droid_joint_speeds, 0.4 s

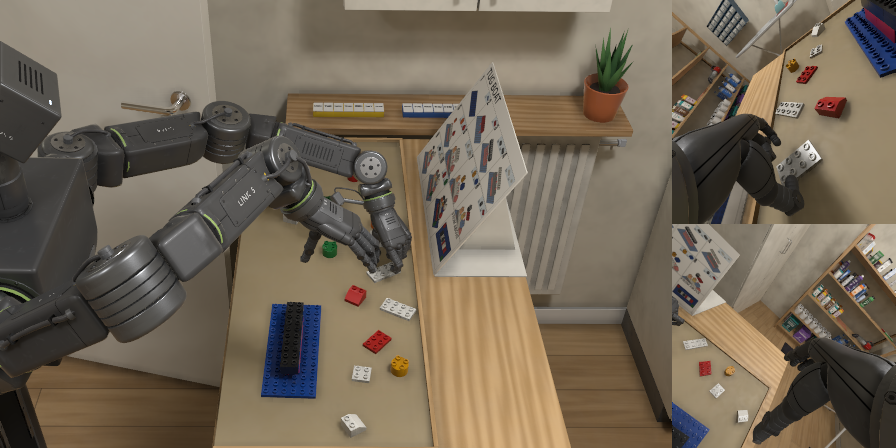R joints 131 19 -110 95 92 -71 75, 537 -9 331, 0 0 -100, 100 0 0, 81, tips 13 -10 103, 18 89 104, 3 90 105, -11 90 102, -24 88 86. L joints 80 43 -97 49 129 -56 -68, 635 307 33, -1 -1 -100, -51 86 0, 28, tips 13 -12 91, 13 -67 91, 6 -37 63, -8 -34 56, -18 -33 50. Torso joints 725. Base. Camera 529 -952 1172, 0 77 -64, 100 1 1

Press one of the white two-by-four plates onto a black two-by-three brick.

[0.00, 0.00, 0.00, 0.00, 0.00, 0.00, 0.00, 0.00, 0.000, 0.000, 0.000, 0.000, 0.000, 0.000, 0.000, 0.000, 0.000, 0.000, 0.000, 0.000, 0.000, 0.000, 0.000, -0.13, -0.08, 0.05, -0.13, 0.01, 0.04, -0.10, 0.66, 0.000, 0.000, 0.000, 0.000, 0.000, 0.000, 0.000, 0.000, 0.000, 0.000, 0.000, 0.000, 0.000, 0.000, 0.000, 0.000, 0.000, 0.000, 0.000]
